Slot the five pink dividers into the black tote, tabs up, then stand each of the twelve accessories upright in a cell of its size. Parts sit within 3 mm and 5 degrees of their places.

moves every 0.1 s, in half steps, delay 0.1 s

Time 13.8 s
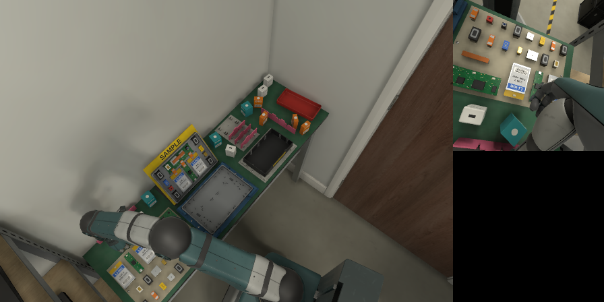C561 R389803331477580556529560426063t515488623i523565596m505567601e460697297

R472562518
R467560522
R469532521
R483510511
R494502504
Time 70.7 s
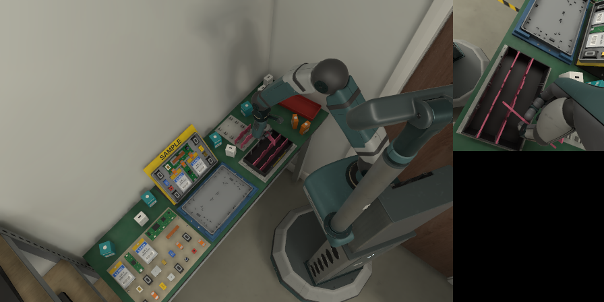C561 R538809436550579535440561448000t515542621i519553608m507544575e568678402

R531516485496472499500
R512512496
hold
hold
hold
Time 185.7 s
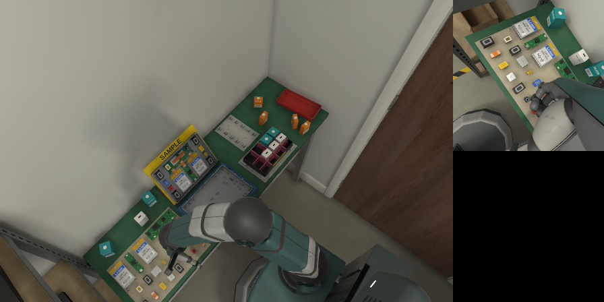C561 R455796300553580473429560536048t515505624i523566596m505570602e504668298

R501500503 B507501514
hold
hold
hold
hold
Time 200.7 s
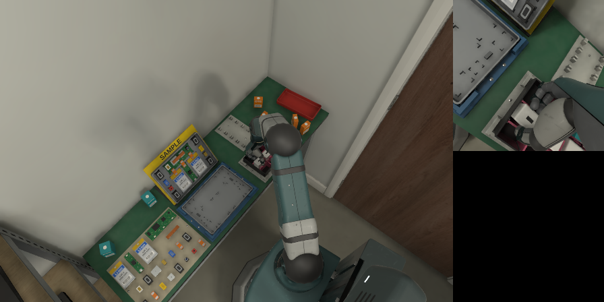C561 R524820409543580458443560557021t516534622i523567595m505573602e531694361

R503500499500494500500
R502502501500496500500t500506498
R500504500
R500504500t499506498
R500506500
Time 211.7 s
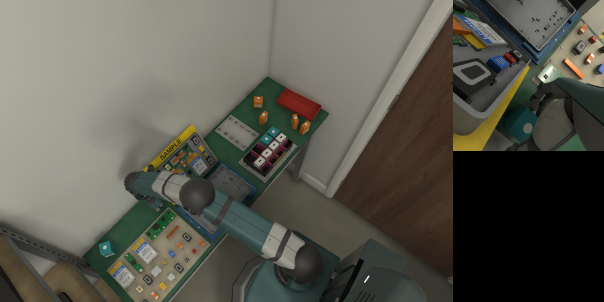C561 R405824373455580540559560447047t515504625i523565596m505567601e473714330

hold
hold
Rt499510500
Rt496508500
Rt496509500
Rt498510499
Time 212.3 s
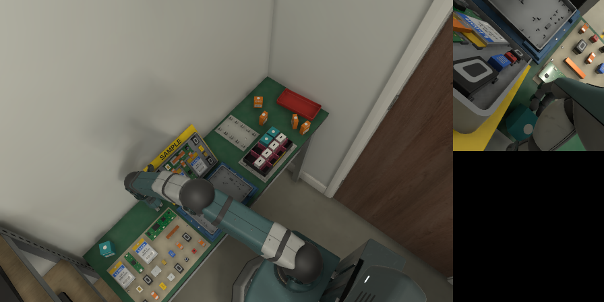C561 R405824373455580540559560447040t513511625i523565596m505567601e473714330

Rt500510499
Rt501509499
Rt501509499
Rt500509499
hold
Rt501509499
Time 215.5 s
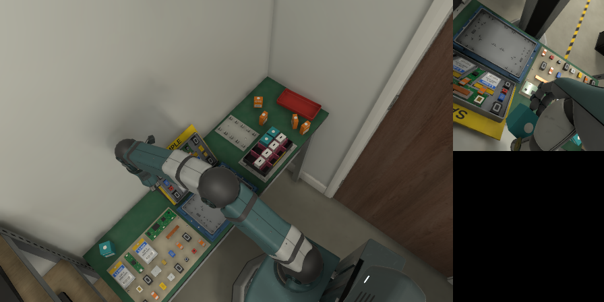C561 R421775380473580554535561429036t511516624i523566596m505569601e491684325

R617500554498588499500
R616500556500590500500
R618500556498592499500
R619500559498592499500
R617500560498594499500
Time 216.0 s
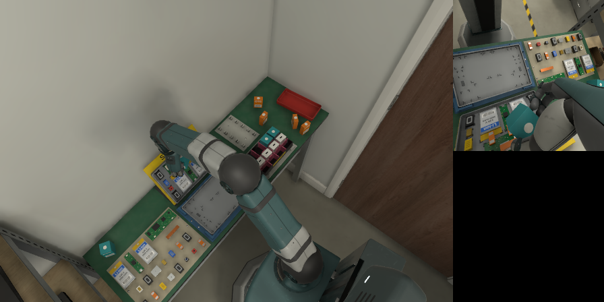C561 R454775395521580557473560425036t511516624i523566596m505569601e504678331

R619500561500596500500
R620500563500598500500
R622498564500598500500
R622500564498598499500
R622500564498600499500
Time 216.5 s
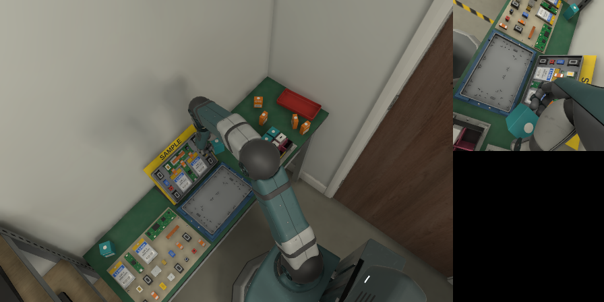C561 R487775410557580520425560473036t511516624i523566596m505569601e516679341

R625500565500600500500
R625500565500598500500
R619500561500594500500
R606506554500582500500
R576520537500558500500
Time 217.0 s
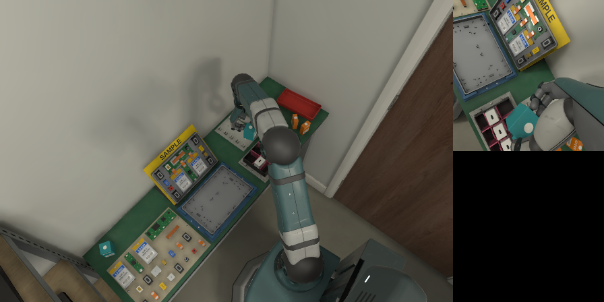C561 R518775425553579469431561539036t511516624i523566596m505569601e530684352

R541538521500532500500
R514556509502514501500
R502572501
R501580498
R500580500
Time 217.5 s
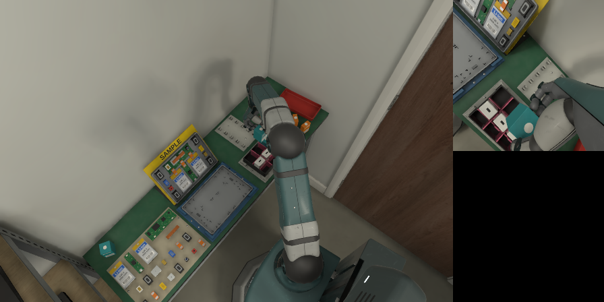C561 R523790427547579462438561549036t511516624i523566596m505569601e532691358

R498574499
R498564499
R500544500
R500524500
hold
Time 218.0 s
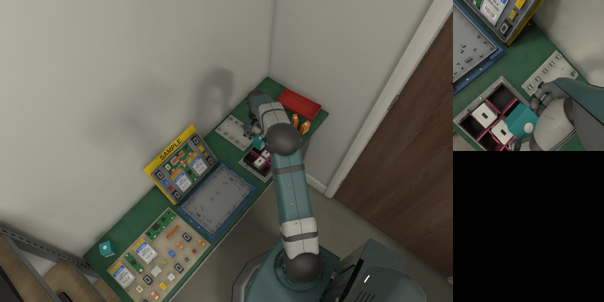C561 R523805427547579462437561549036t511516624i523566596m505569601e531697362

hold
hold
R500500500
R500502500
R499512502498502499500
R501524503498506499500
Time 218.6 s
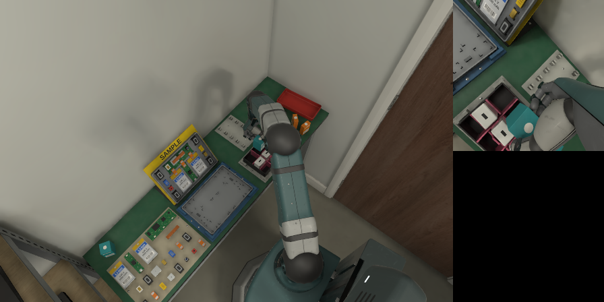C561 R523806427547579462438561549036t511516624i523566596m505569601e531698363

R501532503
R500532500
R500526500
R501522498
R500522500498500499500
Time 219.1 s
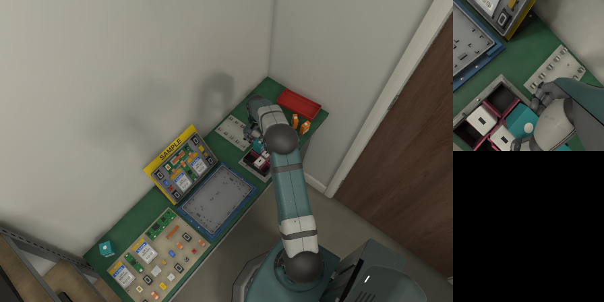C561 R523813427546579460439561550036t511516624i523566596m505569601e531703365

R499524502
R499526504494500500500
R498526506490500499500
R498522506488500498500
R499516504490498499500
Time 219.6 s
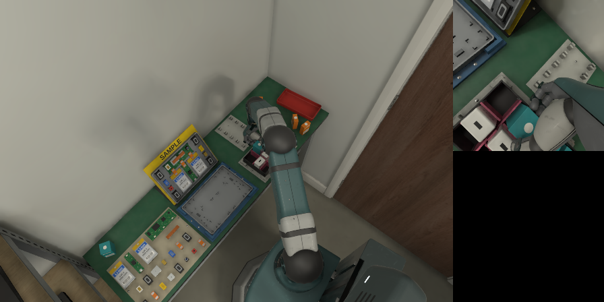C561 R523819428547576455440565546036t511516624i523566596m505569601e530711369

R499510502
R499506502498500499500
R500504500
hold
hold
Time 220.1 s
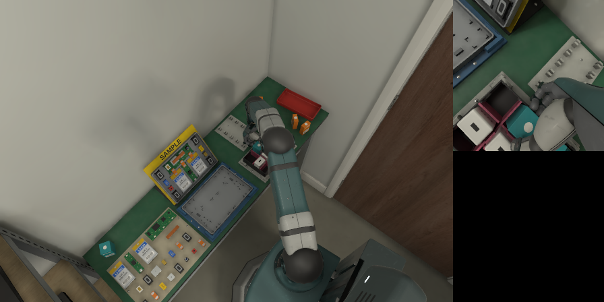C561 R523821428548574453440567544036t512516624i523566596m505568601e530714370

Rt503492500m500499500
hold
Rt503492500m500501500
Rt502492499m500501500
Rt501495500i500501500
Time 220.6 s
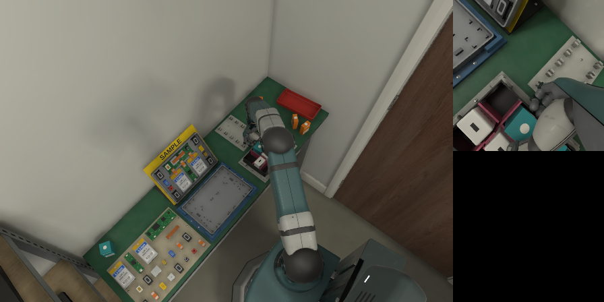C561 R523821428548574453440567544044t515508624i523565596m505569601e530714370

Rt500497500
Rt500498500
Rt500499500
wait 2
R497492501
R495482502
R490456499500502500500
R482432490501506498500
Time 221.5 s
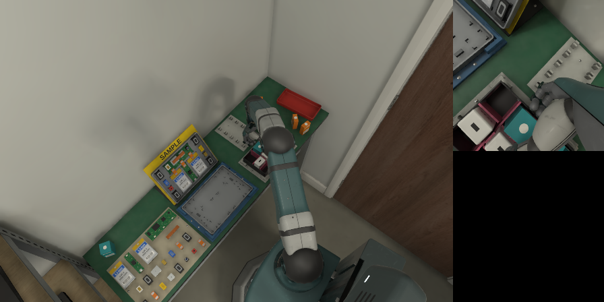C561 R522819429548574453440567544049t515504624i523566596m505569601e529711369

R456410470501518496500
R428402451504530495500
R406398435504540495500
R394400427504544495500
R391410424504546495500
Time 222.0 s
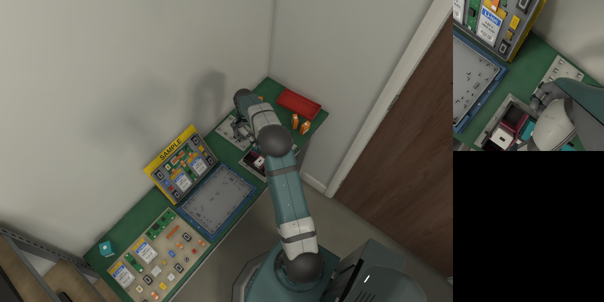C561 R505795417538575445454567559049t515504624i523566596m505569601e522690355

R392426422504546495500
R392452422504546495500
R389476423503544497500
R389494423505542498500
R391500424505542498500
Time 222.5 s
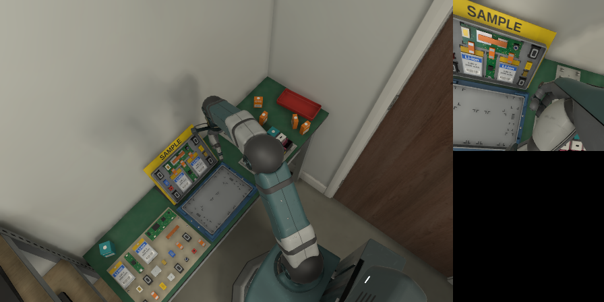C561 R476781396517576437483565574049t515504624i523566596m505569601e513679340

R392500422504542499500
R392498422504542499500
R392498422504542499500
R392500422504542501500
R390500421504542501500
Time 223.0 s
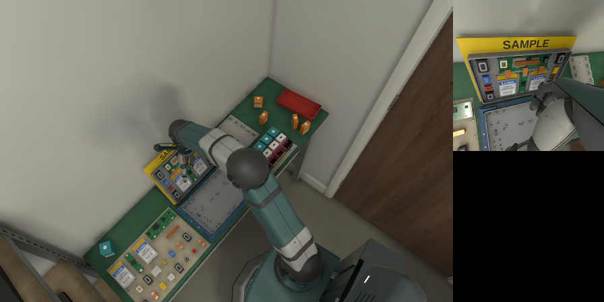C561 R446781375494579438512562578049t515504624i523566596m505569601e503678329

R390500421504542501500
R390504421503542503500
R390512421503542503500
R391530419503544503500
R391550419501544503500
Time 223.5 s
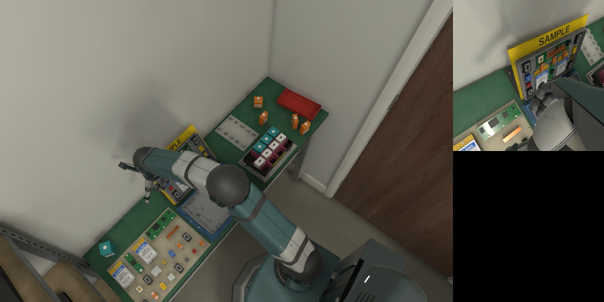C561 R416783355471580447539560570049t515504624i523566596m505569601e490683320

R391568419501544504500
R389578418502546505500
R391582419500546506500
R391582419500548506500
R397576426498546506500
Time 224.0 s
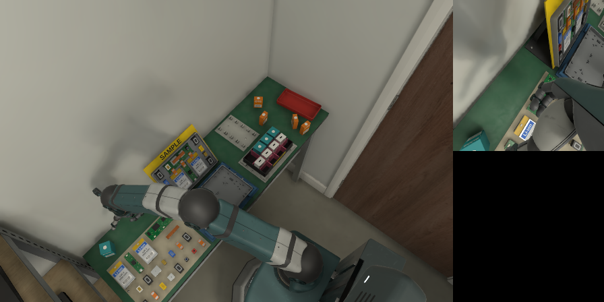C561 R387801334450579464561561550049t515504624i523566596m505569601e470703312

R411566435499540504500
R439546455499528504500
R468524476499516504500
R489508494
hold
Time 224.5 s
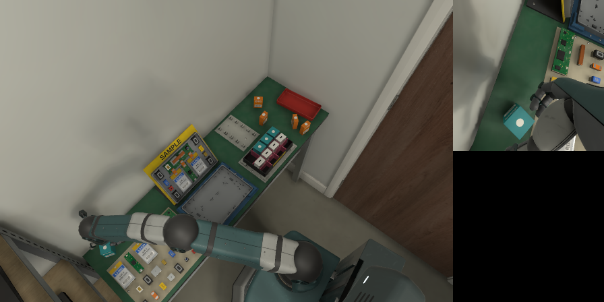C561 R370814321441577477571563532049t515504624i523566596m505569601e462720306

R499500502
R499498502500500500500
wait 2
R500500500
hold
R500510500
R497528501
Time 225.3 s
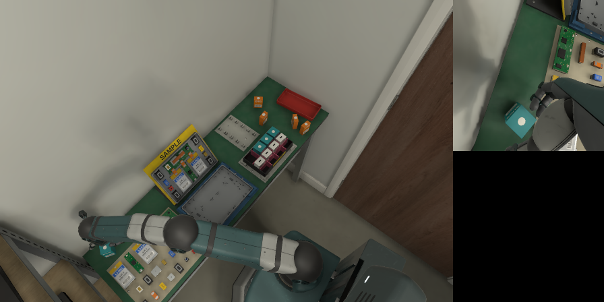C561 R370815322441577477571564532049t515504624i523566596m505569601e462720306

R497542503
R499544502
R498534499
R494520498
R492510497500498500500
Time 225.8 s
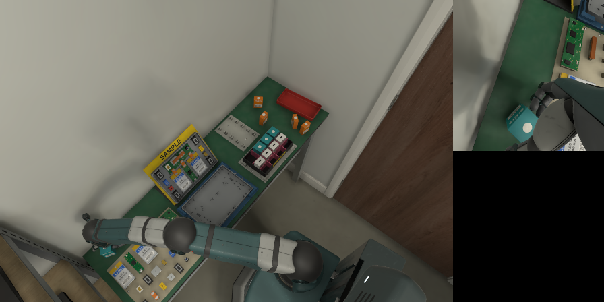C561 R369824322441577477571563532049t515504624i523566596m505569601e460728306

hold
hold
hold
Rt498509500
Rt495508500
Rt496509500
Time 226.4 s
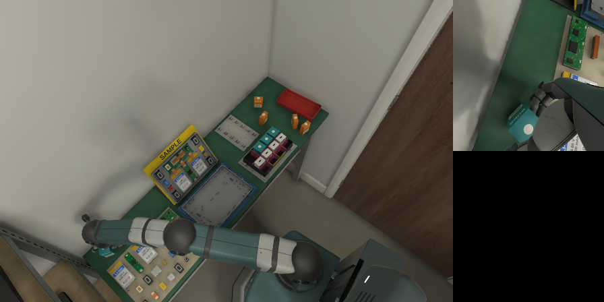C561 R368824321441577477570563532045t514508624i523566596m505569601e460729306

Rt499509499
Rt501509499
Rt501509499
Rt501509499m500499500
Rt500509499i500499500
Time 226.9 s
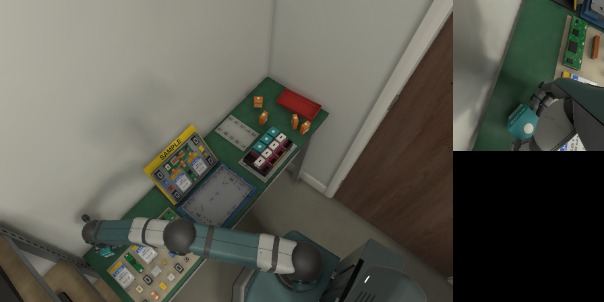C561 R368824321441577477570564532037t512516624i523567596m505570601e460729306

hold
hold
Rt501509499
hold
hold
hold
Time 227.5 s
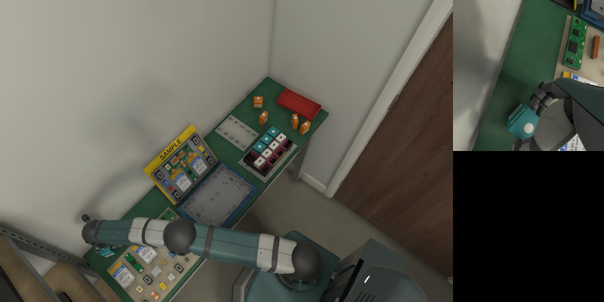C561 R368824322441577477570564532037t511516624i523567596m505570601e460729306

R500500500
R500498500
R500496500
R500492500
R500486500
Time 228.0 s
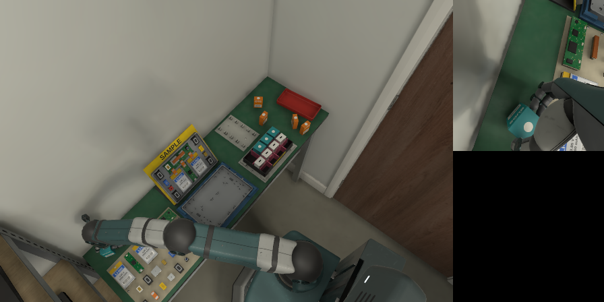C561 R369823321441577477570563532036t512517624i523566596m505570601e460728306

R500476500
R503454503500498500500
R514428509500494500500
R539406527501482498500
R568396547501470498500
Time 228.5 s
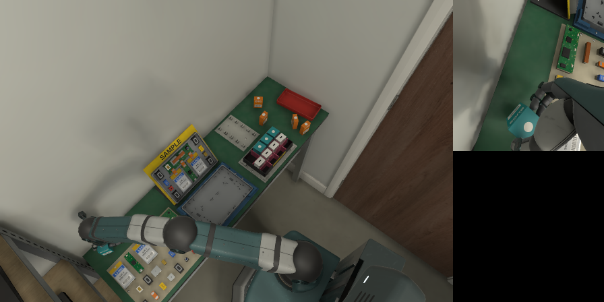C561 R370812323441577475569563535036t512517624i523566596m505570601e464715307

R593394567501458496500
R608394578501450496500
R618396582501448496500
R618402582500448494500
R618422582500448494500
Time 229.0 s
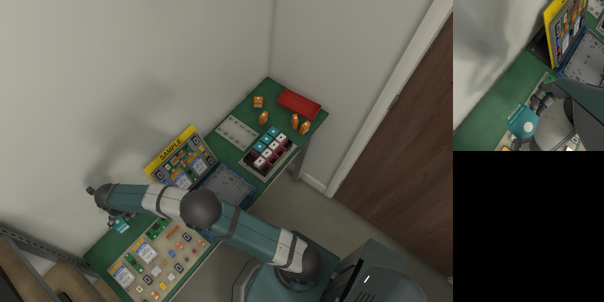C561 R397785340457579456551561560036t512517624i523566596m505570601e484686315

R617446584499450496500
R618472582499450496500
R616488581498452495500
R616498581498452495500
R616502581497452497500
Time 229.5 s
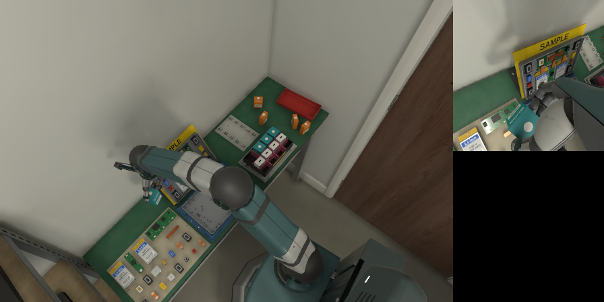C561 R428775361483580442523560577036t512517624i523566596m505570601e500676323

R616502579496452499500
R617500577496454499500
R615500577496454499500
R615504577496454499500
R615516577496454501500
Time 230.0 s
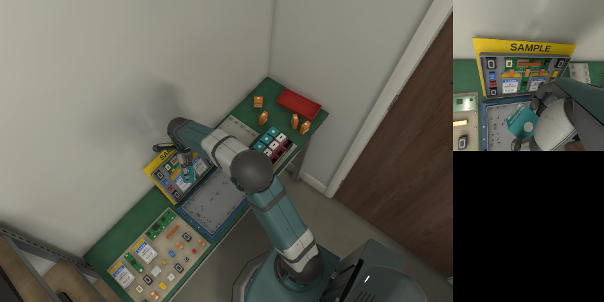C561 R459775381509578439491562578036t512517624i523566596m505570601e511675332

R613532576496452501500
R613556576496452501500
R613572576497452503500
R613582576497452503500
R612582573497452503500
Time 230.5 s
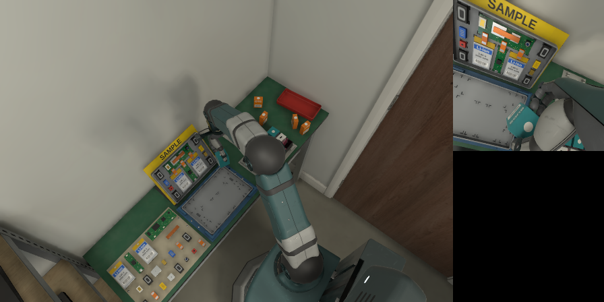C561 R490787402533576445460565565036t512517624i523566596m505570601e519683347

R605578569497454503500
R593568560497458503500
R564548540499470504500
R535526521499482502500
R512508508
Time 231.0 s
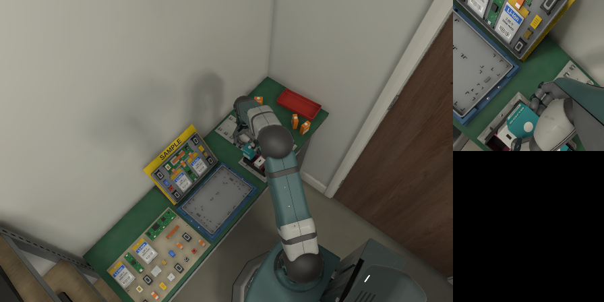C561 R514804417548576456439565545036t512517624i523566596m505570601e526695360

R501502503
hold
hold
hold
hold
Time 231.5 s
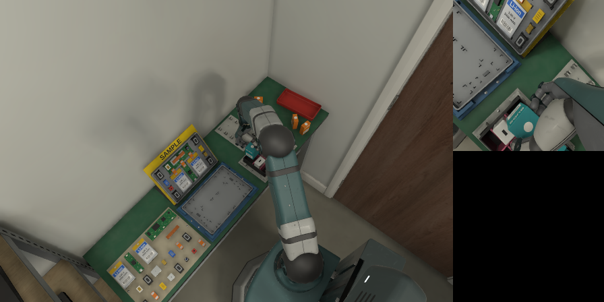C561 R515805418549576457438565544036t512517624i523566596m505570601e526695360

R500512500504504501500
R498526499508510501500
R499532497
R501530498
R502526501
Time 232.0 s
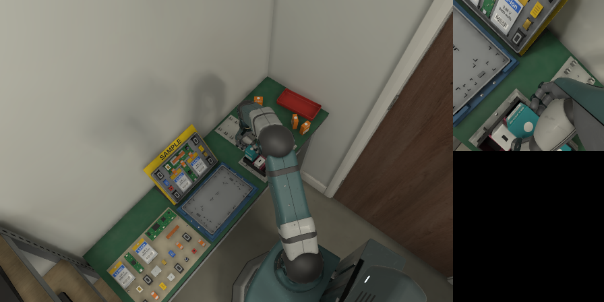C561 R514811417547578457440563549036t512517624i523566596m505570601e526697361

R502522501
R500522500
R500526500500500500500
R497528501498500499500
R497526501496500499500
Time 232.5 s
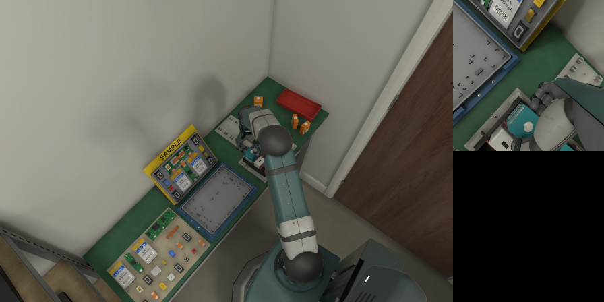C561 R514817418547577457440563549036t512517624i523566596m505570601e526701364

R497520501496500499500
R497516501496500499500
R497510501
R500508500
hold
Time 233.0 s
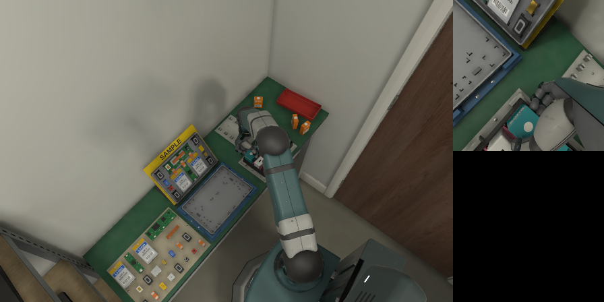C561 R514821418547576455440565547036t512517624i523566596m505570601e525705366

hold
hold
Rt503492500m500499500
hold
Rt503492500m500501500
Rt503494500i500501500m500501500
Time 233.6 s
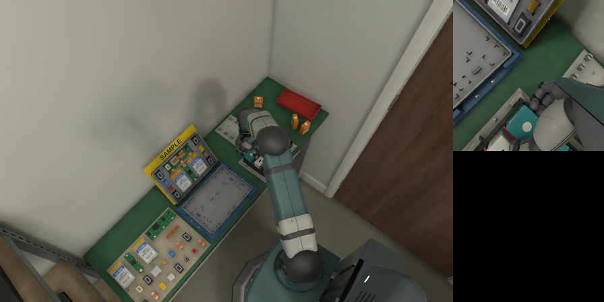C561 R514821418547576455440565547041t514511624i523566596m505569601e525705366

Rt501497500
hold
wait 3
R497490501
R499478504
R506450508500510500500
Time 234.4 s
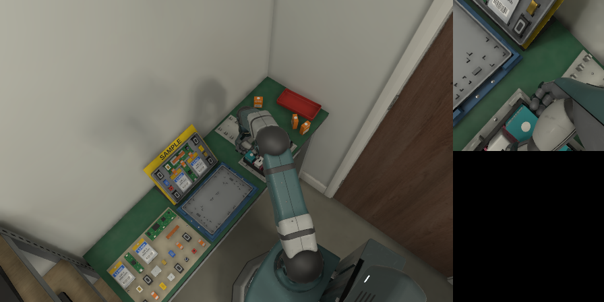C561 R514819418547576455440565547046t516507624i523567596m505570601e525704365

R519428513501528498500
R540422525501558496500
R559434536501584496500
R570460542502594494500
R565482538504588495500
